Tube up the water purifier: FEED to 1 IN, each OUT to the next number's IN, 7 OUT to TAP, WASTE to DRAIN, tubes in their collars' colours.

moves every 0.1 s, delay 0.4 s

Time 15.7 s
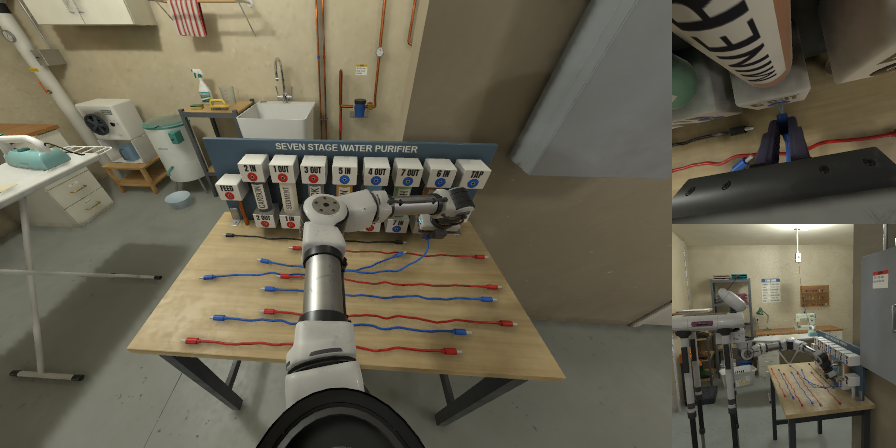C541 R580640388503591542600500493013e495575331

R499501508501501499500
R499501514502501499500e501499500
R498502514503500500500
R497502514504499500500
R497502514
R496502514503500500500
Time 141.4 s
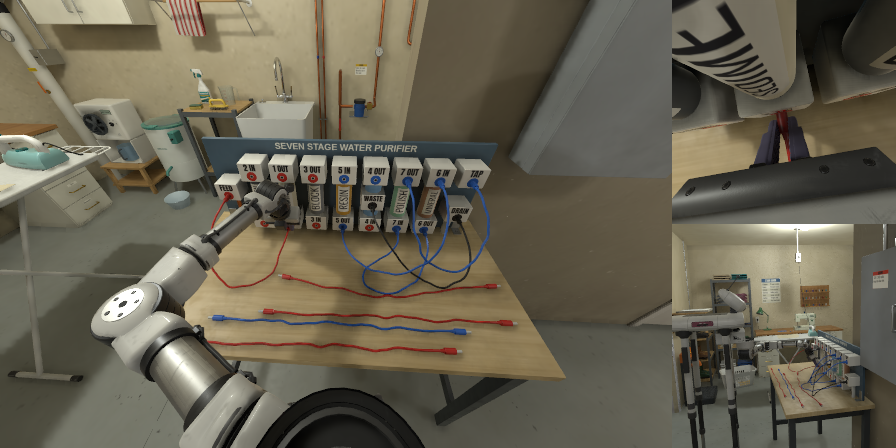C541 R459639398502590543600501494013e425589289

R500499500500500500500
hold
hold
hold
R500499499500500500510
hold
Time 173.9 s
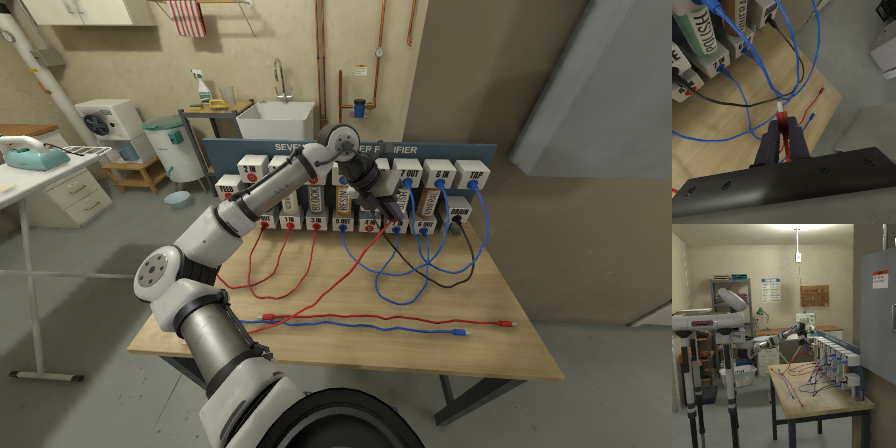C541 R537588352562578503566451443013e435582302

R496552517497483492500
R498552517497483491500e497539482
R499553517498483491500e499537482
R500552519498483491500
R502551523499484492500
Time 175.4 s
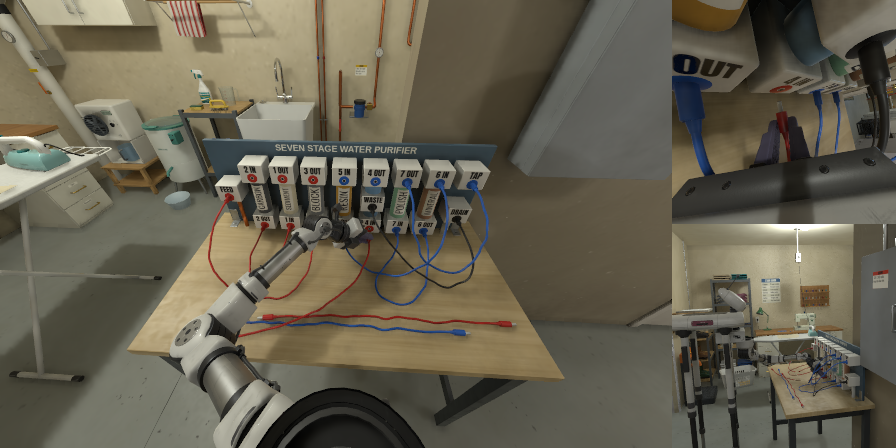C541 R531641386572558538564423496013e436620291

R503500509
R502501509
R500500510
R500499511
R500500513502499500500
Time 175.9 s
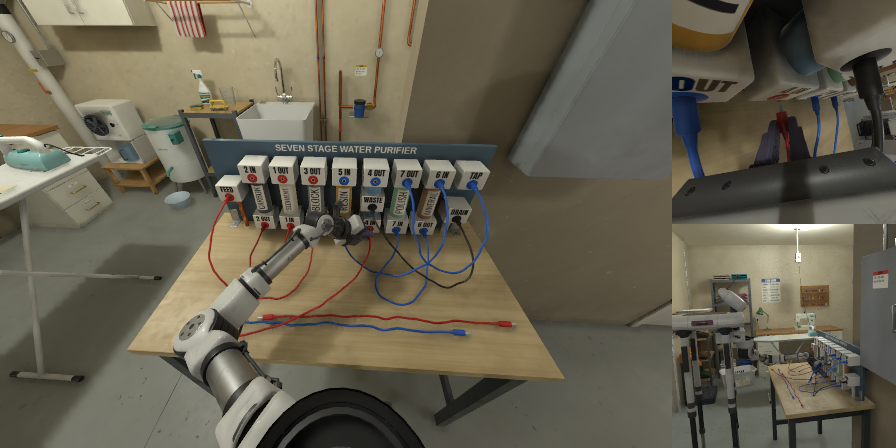C541 R532639388572558539564423496013e437619294

R500500511502498499500
R499500511503497499500
R499500510
R499500509
R499500510502497500500
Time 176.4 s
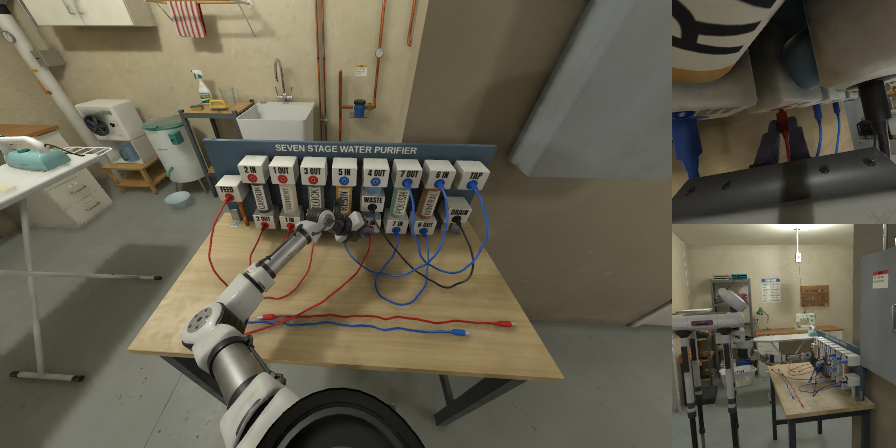C541 R533640392572559538564424497013e440619297

R499500511503497500500
R498500513
R498501514503496500500
R498501515e501497503
hold
R499500509502497500500
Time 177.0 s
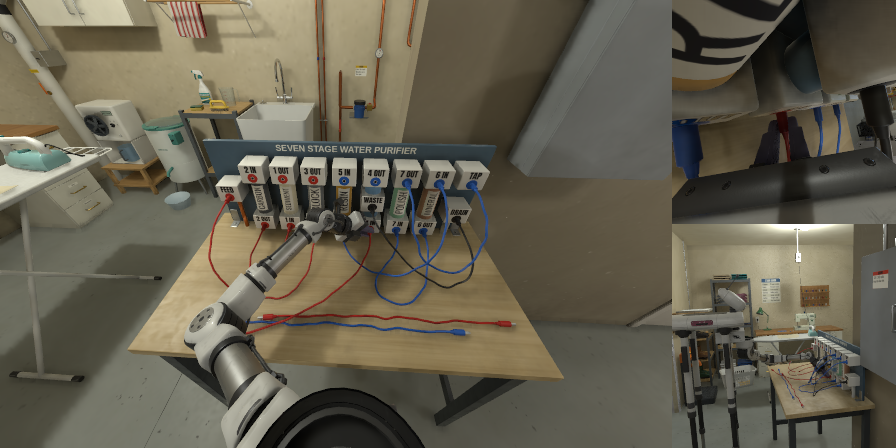C541 R533640394572558539564423496013e440620298

R500500503501498500500
R500499500500499500500
R500499499
hold
R500499499500500499500
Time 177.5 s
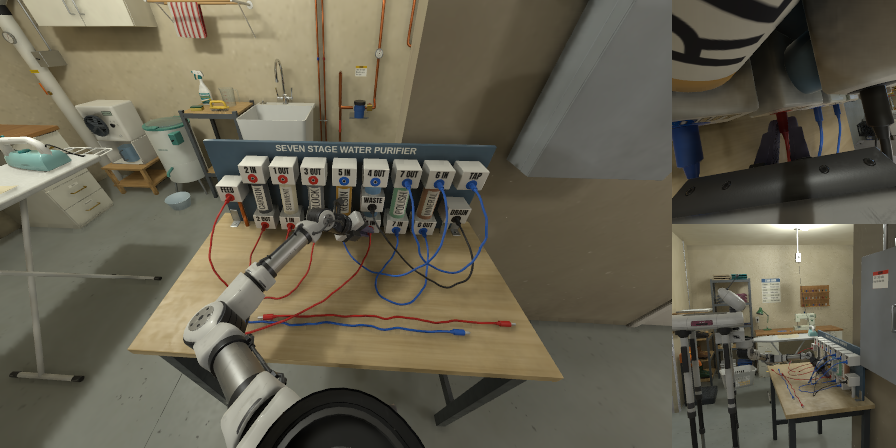C541 R533640394572558538564423496013e440619298

hold
hold
R500499499500500500510
hold
hold
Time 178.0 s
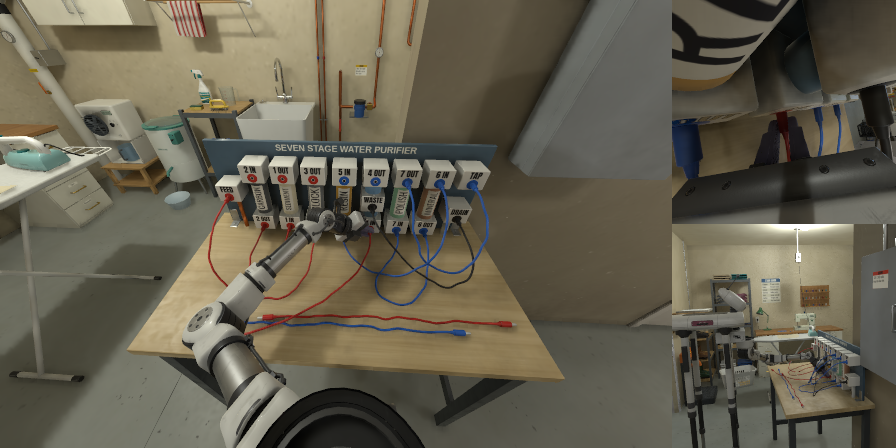C541 R533640393572558539564423496013e440619297

hold
hold
hold
R498499499
R493493495
R486484492500499501500
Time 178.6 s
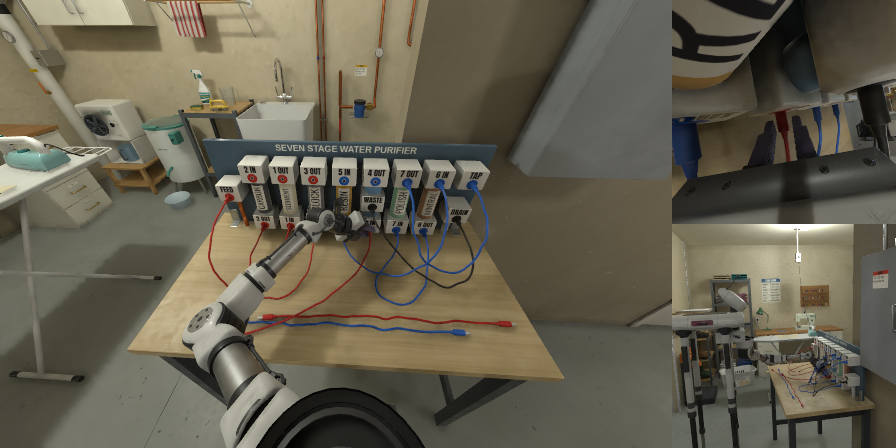C541 R533639393572558539564423496023e440619297

R480471490500494503500e481480489
R476462490500489505500e477468489
R474457490500485507500
R474457491499483508500
R472459490499482508500
R470461488498483507500e485461489
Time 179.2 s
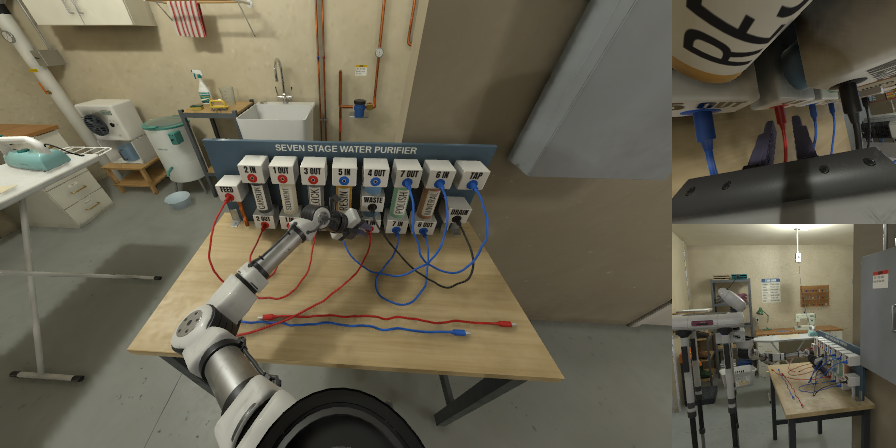C541 R528633390569559541565424498023e435615294

R465465486497483507500e484461484
R461470483497482508500e485463481
R458478480497482508500e487469479
R457483477496483507500e487474475
R455489475495483506500e489477474
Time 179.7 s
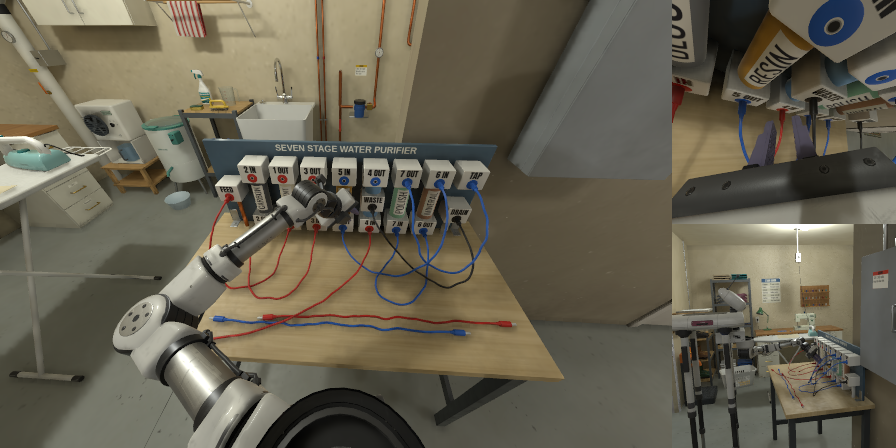C541 R514612385547567557572433519023e425596289

R454492474495482507500e489478472
R454498473495482507500e490482471
R454501472494483506500e491483469
R454503471494483505500
R455503470494482505500
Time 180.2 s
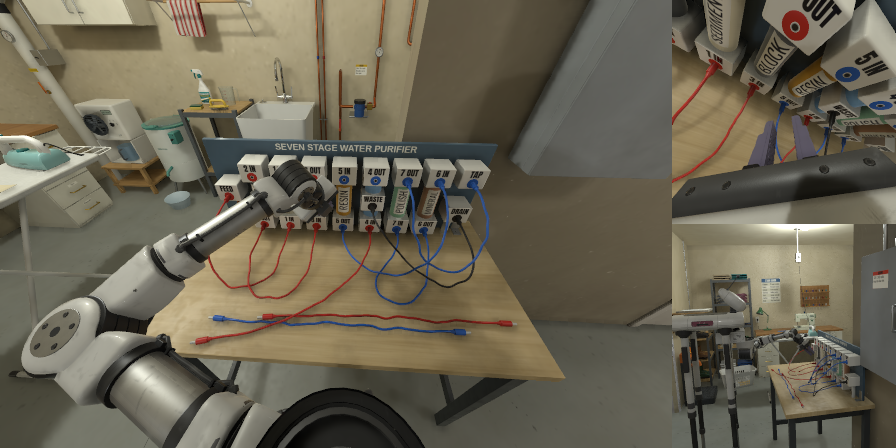C541 R495601376521575563571444543023e418580277

R456506469493482505500e495489472
R457507468492482505500e496487472
R458509466492483504500e498488472
R460509465492483504500e498491472
R462511463492482503500e499493473
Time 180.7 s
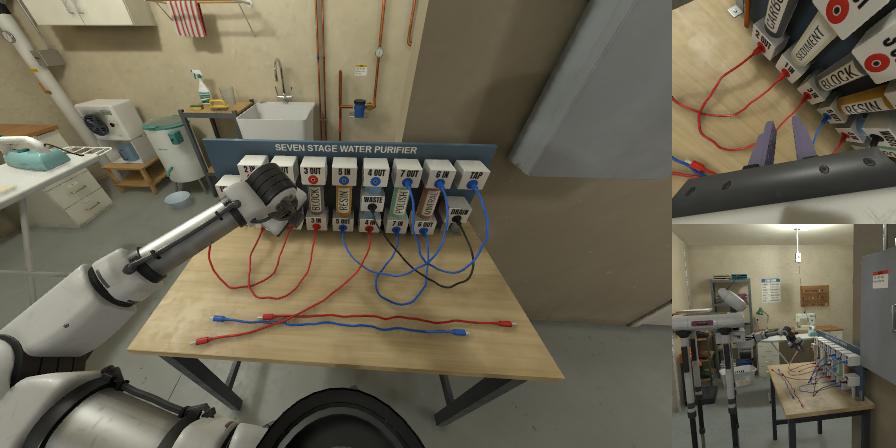C541 R469601360492582557557457570023e414573261

R464513462492482503500e500494474
R467515460492482503500e500495473
R470518459492483502500e501498474
R473521459492483501500e501500474
R474524460491482500500
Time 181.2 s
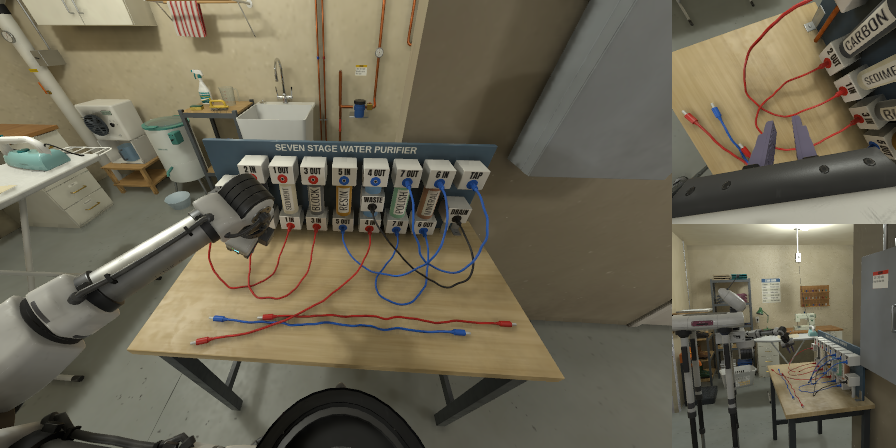C541 R448606342470587540534471589023e413568247

R476527461491482500500e502500481
R476529463491482500500e504488481
R477531465492483500500e505487485
R478532468492483499500e502498489
R484529477494487499500
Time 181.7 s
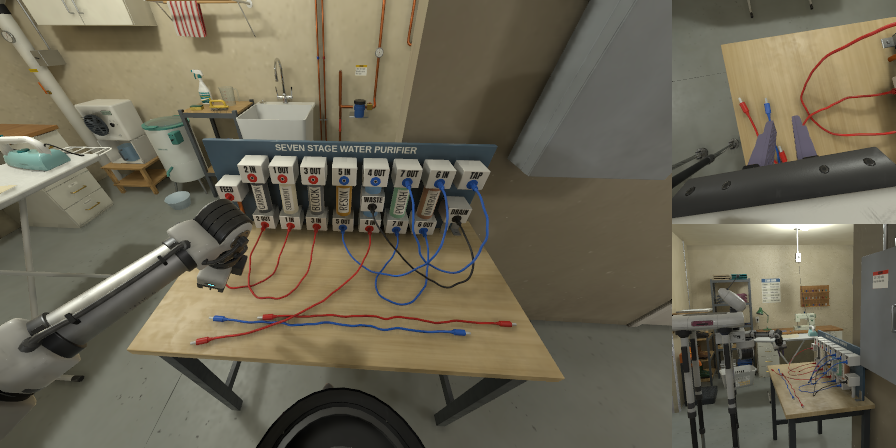C541 R432615322459590516505485599023e413568233

R489523486496492499500
R495513494498496499500
hold
hold
hold
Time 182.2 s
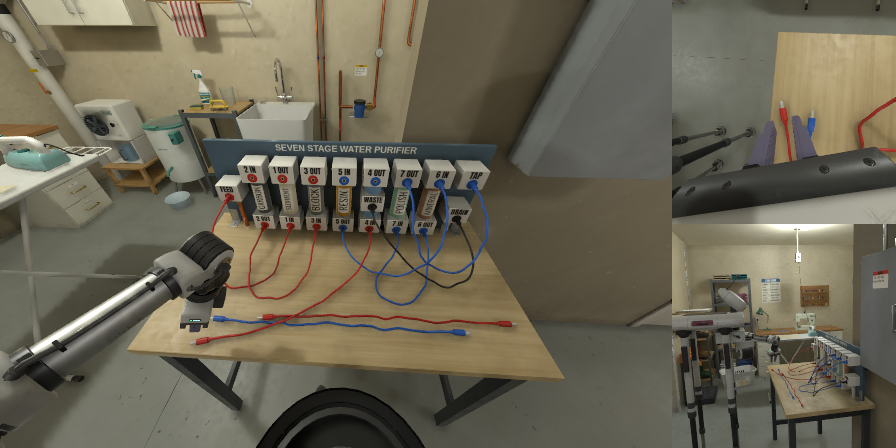C541 R421631305459591491476498597023e414566226

R499507502500502501500
R498516503500504501500
R499522503500506500500
R499524502500506500500e498509498
R499525501e498509499
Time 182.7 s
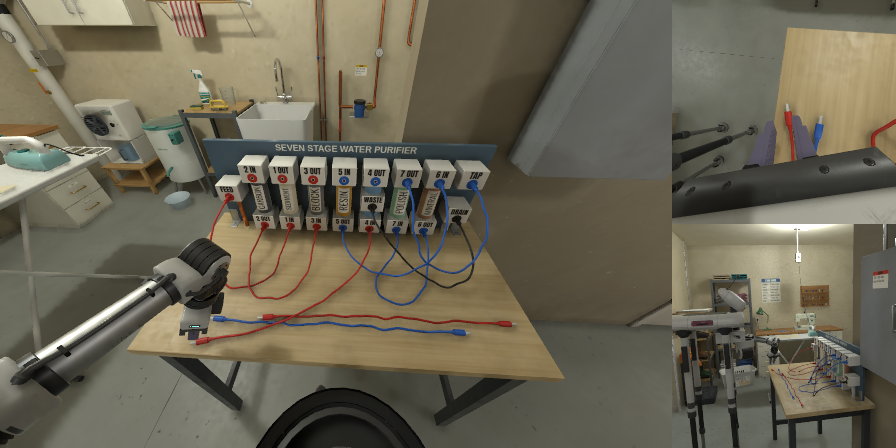C541 R420634304460591488473500596023e414568226

R499524500500502501500
R500520501
R500514500
R500508500
hold
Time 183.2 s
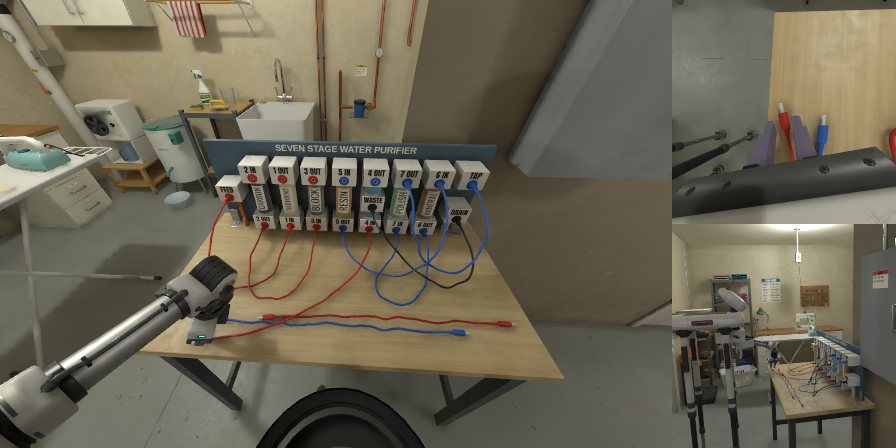C541 R419646305458591492480500598023e413573227

hold
R500500500501500499477
hold
R500500500500500500500
hold
hold
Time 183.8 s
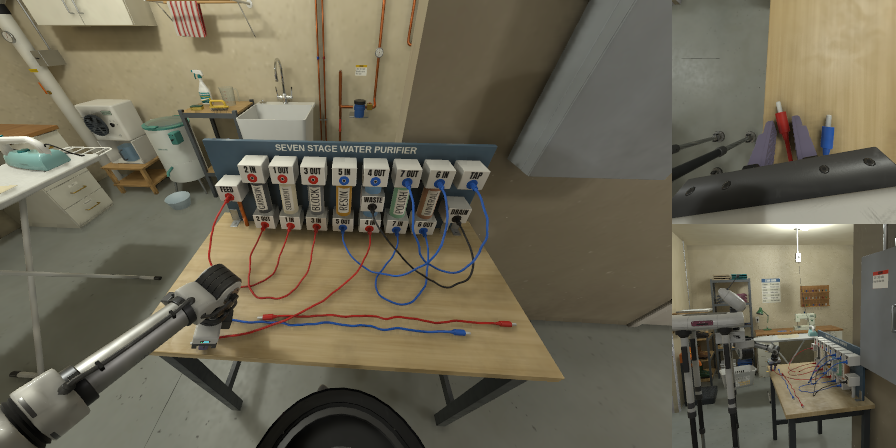C541 R419651305458590492481500598024e412576228

hold
R501495501500501500500
R504486502500503500500
R508475504500508500500e502483497
R512466507500514500500e503478495
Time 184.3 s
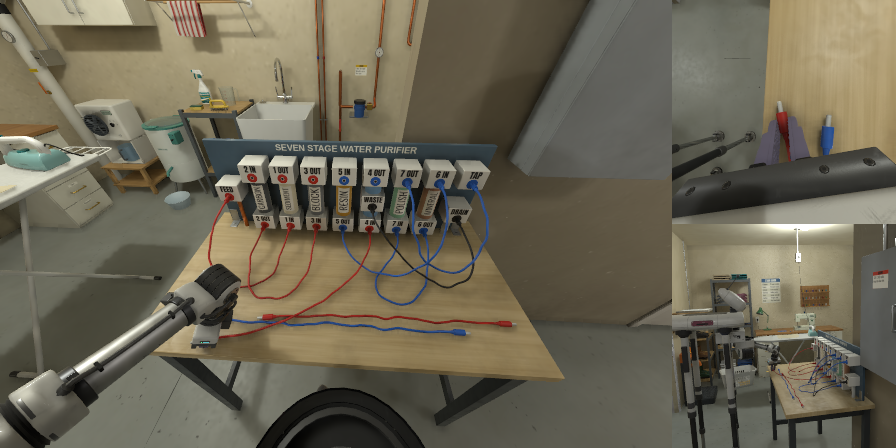C541 R419651305458590492481500598013e412576228

R517462511500518500500e504477499
R520462514500519500500e503479500
R521465517500519500500e503482506
R523467520500520500500e502484509
R524469522500520500500
